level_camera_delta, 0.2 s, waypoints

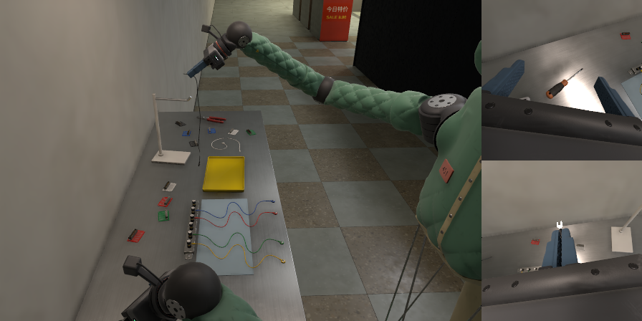R -171 381 1291, -80 60 -10, -12 1 99, 3. L -207 602 496, -64 66 40, 53 0 85, 110. Base. Camera 1721, 0 49 87, 100 0 0

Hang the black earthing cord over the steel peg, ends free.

R464499539500500500497 L500500500500500500500 B500500500
